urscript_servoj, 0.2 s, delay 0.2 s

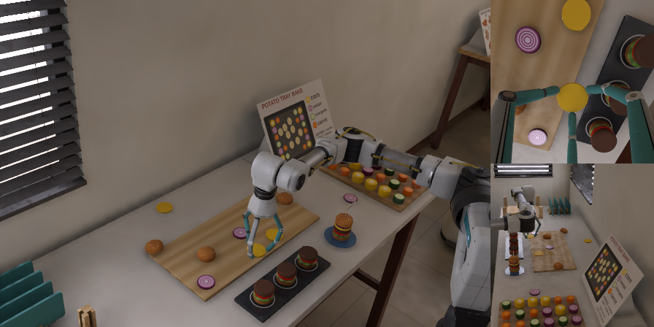R joints 94 22 -82 96 88 -98 -69, 624 -10 78, 1 0 -100, -79 61 0, 54, tips 0 -32 200, 30 17 199, -29 17 199. Torso joints 266. Base. Camera 436 1120 1113, 18 -82 -54, -96 -27 9
servoj([1.6404, 0.3862, -1.4232, 1.6699, 1.5360, -1.7038, -1.2106])
rq_move(177)
set_thumb([0.000, -0.032, 0.200])
set_index([0.030, 0.017, 0.199])
set_middle([-0.029, 0.017, 0.199])
set_torso([0.266])
set_base([0.000, 0.000, 0.0000])

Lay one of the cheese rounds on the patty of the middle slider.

servoj([1.6286, 0.4188, -1.3986, 1.9680, 1.5811, -1.7292, -0.9432])
rq_move(198)
set_thumb([0.000, -0.031, 0.199])
set_index([0.028, 0.016, 0.199])
set_middle([-0.027, 0.015, 0.199])
set_base([0.000, 0.000, -0.0001])
